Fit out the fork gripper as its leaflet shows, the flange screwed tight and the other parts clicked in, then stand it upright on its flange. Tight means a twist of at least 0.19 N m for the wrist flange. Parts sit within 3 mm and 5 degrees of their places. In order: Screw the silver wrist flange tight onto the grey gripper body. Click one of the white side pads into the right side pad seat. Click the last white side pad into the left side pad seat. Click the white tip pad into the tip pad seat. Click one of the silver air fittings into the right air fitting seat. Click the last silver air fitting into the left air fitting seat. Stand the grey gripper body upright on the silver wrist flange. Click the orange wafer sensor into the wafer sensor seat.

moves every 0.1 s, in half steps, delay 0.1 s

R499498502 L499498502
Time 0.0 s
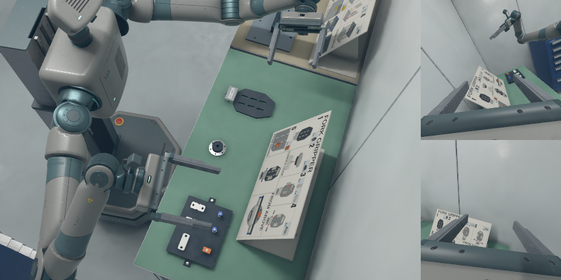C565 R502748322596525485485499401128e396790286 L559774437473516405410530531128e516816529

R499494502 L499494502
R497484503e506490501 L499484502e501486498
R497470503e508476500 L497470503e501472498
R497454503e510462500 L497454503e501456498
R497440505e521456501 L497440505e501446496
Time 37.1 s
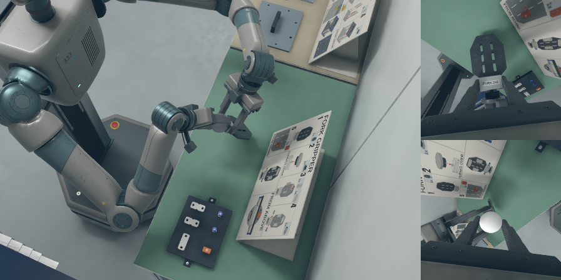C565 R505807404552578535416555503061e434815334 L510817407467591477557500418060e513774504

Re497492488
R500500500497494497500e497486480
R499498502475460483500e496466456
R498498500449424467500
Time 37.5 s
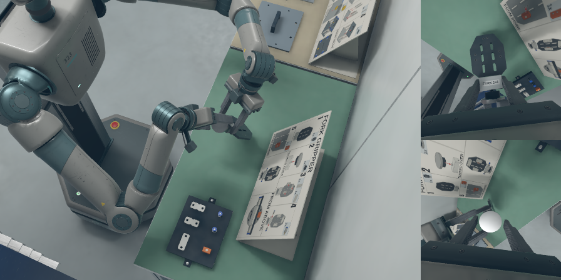C565 R506808404552578535417556500073e434812330 L511817407467591476557500418060e513774504

R498498499432396455500
R496498499424386450500
R496498501424384448500
R496496501424384448500
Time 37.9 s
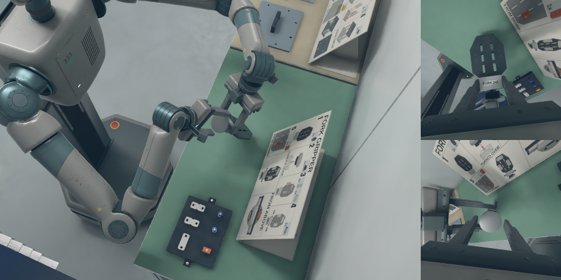C565 R506808404552578535453560435074e434801320 L511817407467591477557500418060e513774504

R496498501429390451500e497450464
R498498500432396455500
R498498500432396455500
R498496500429392451500
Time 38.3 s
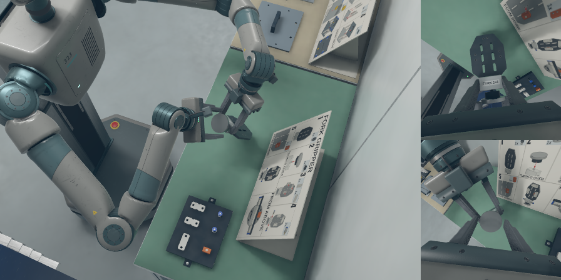C565 R505808404552578535522528406074e434791313 L511817407467591477557500418060e513774504

R496496501426388450500
R496498501424386448500
R496498501422384449500
R496498501422384449500
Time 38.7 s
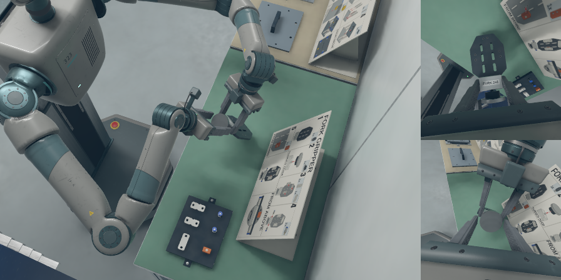C565 R505808404552578535577475441074e434781308 L511817407467591477557500418060e513774504

R498498500422384449500e501432479
R498498500422384449500
R498498500422384449500
R496498501422384449500
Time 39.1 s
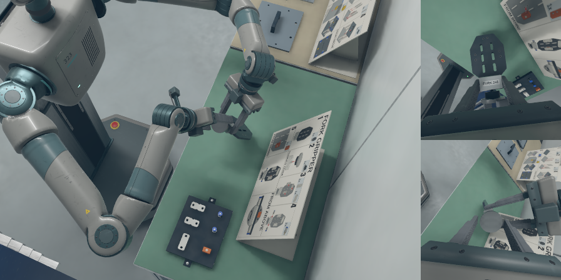C565 R506808404552578535577439520074e434770305 L511817407467591477557500418060e513774504

R496496501422384449500
R496496501422384449500
R496498501422384449500e502432493
R498498500422384449500
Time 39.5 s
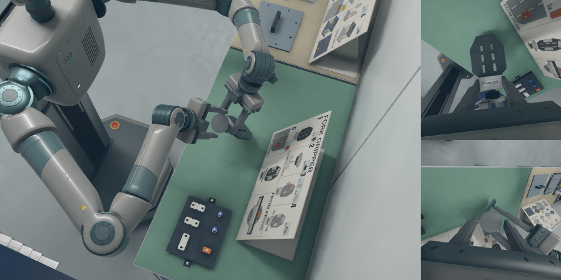C565 R505808404552578535519449584074e434759303 L511817407467591477557500418060e513774504

R498498500437408460500
R498498500463446476484
R496498501502504501500
R496498501539558526500
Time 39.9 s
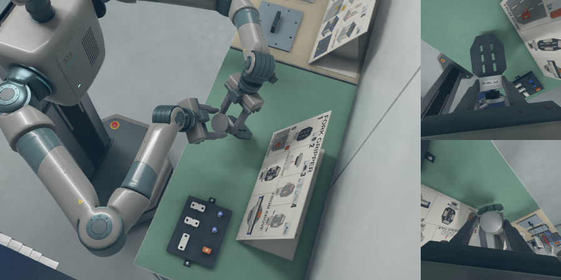C565 R506808404552578536466481592062e434752303 L511817407467591477557500418060e513774504

R496498501564594542500
R498498500574610550500e499560504
R499498502579614553500
R499498502579616553500
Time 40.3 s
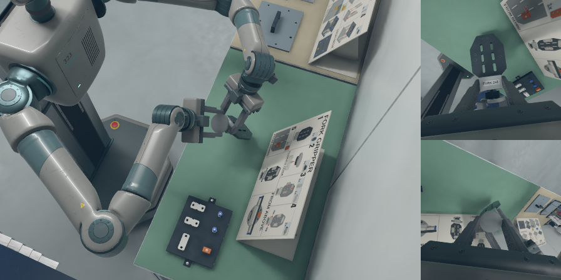C565 R505808404552578535523447582062e434762304 L511817407467591477557500418060e513774504

R497498503578616551500
R496498501578616551500
R496498501578616551500
R498498500578616551500e495564515
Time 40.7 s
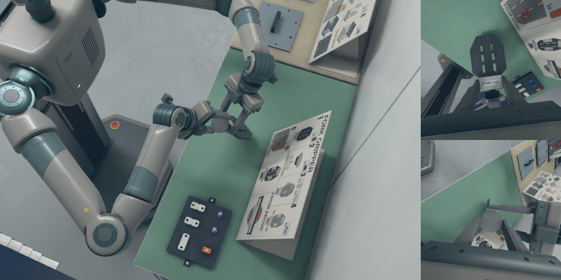C565 R506808404551578535575439526062e434771305 L511817407467591477557500418060e513774504

R498498500578616551500
R498500500578616551500
R496500501578618551500
R496498501576616552500
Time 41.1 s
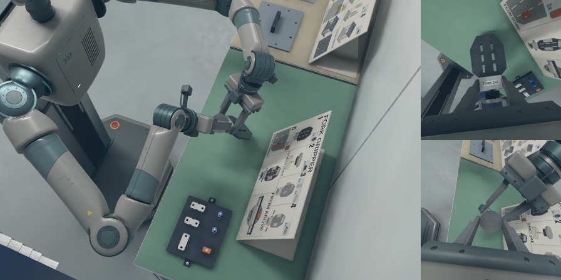C565 R506808404552578536575479437062e433785310 L511817407467591477557500418060e513774504

R496498501576616552500e502562533
R499498502578616551500
R499498502578616551500
R497498503578616551500
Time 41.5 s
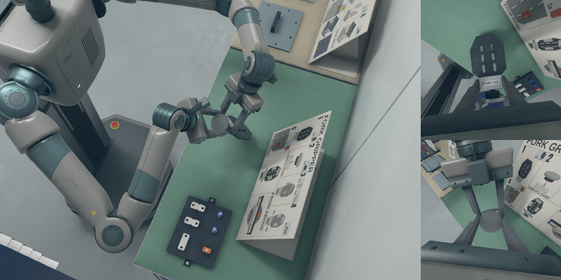C565 R506808404552578535514533407062e434796316 L510817407467591477557500418060e513774504

R496498501578616551500
R496498501578616551500
R497498503578616551500
R497498503578616551500
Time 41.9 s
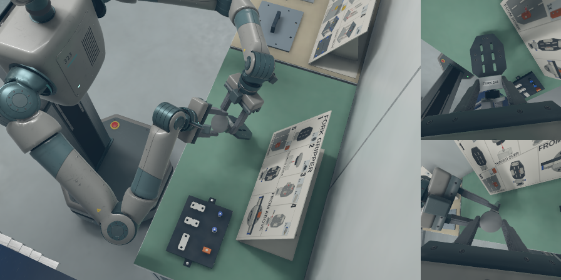C565 R506808404552578535443562446062e434808326 L510817407467592477557500418060e513774504

R497498503563592540500
R498498500537554524500
R498498500
hold
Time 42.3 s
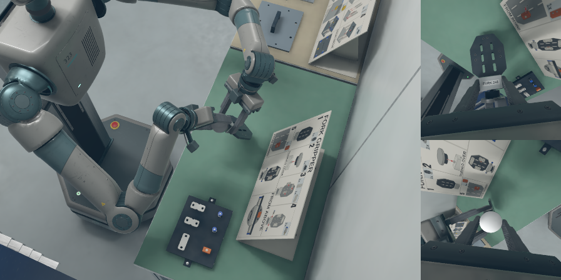C565 R506808404551578535416554502062e434815333 L511817408467591477557500418060e513774504

hold
R496498501497494495511
R496498501475462481500
R496498501448424465500
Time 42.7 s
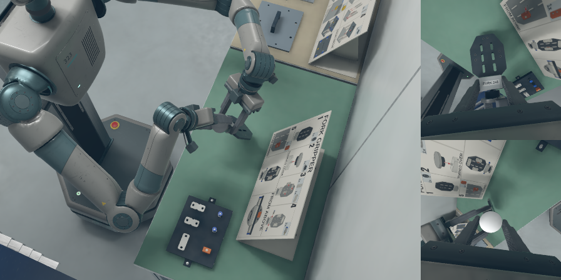C565 R506808404552578535417555500073e433815332 L511817407467591476557500418060e513774504

R498496500429396453500
R498498499424386450500
R496498499424384448500
R496498501424384448500
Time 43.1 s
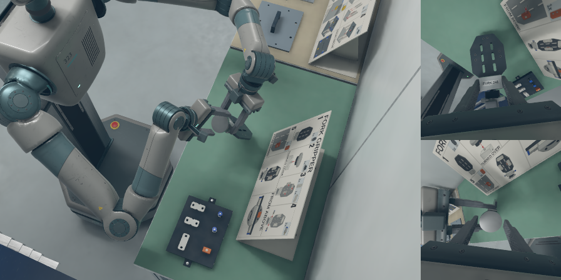C565 R506808404552578535453560435073e434803321 L511817407467591476557500418060e513774504

R496496501424384448500e498426449
R496496501422384449500
R498496500422384449500
R496498501422384449500
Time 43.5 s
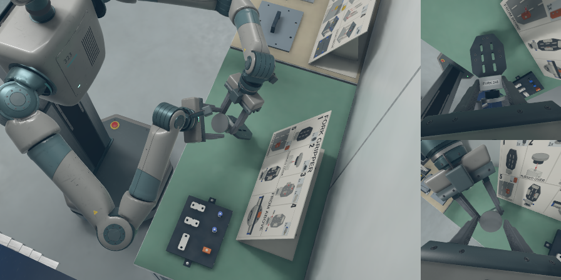C565 R506808404552578535527524407073e434791313 L511817407467591477557500418060e513774504

R498498500424384448500
R498498500424384448500
R496498501422384449500
R496498501422384449500
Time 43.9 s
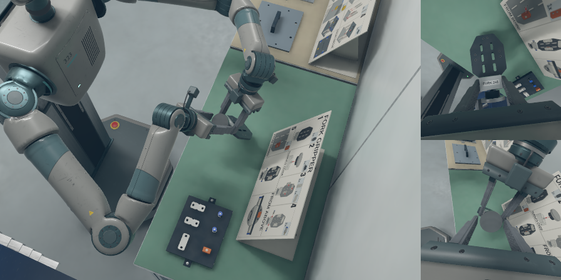C565 R506808404552578535576476440073e434783309 L511817407467591477557500418060e513774504

R496498501422384449500e501432479
R498498500422384451500
R498496500422384449500
R497496503422384449500
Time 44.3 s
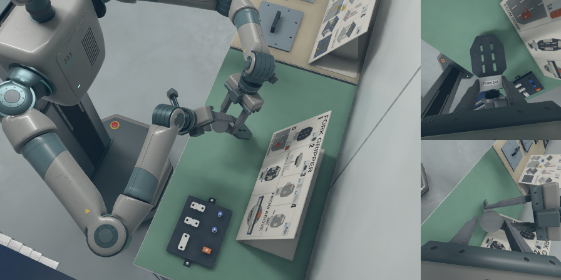C565 R506808404552578535573438528073e434768305 L511817407467591477557500418060e513774504

R497498503422384449500
R496498501427390452500
R498498500449422467500
R498496500476466485485
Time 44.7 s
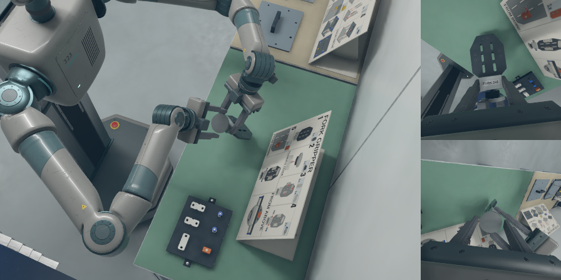C565 R506808404552578536514451586073e434759303 L511817407467591477557500418060e513774504

R498498500517526512500e500510502
R496498501549574533500
R496498501571604547500
R496498501576614552496
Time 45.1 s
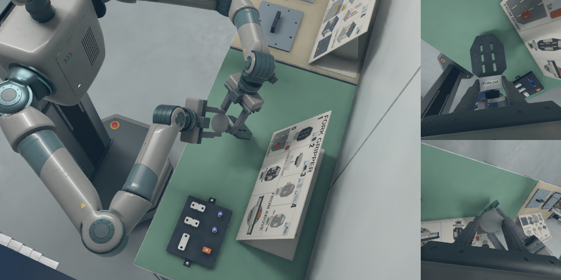C565 R506808404552578536531444577062e434763304 L511817407467591477557500418060e513773504

R498498500578616551505
R499498502578616551500e499562515
R499498502578616551500
R496498501578616551500
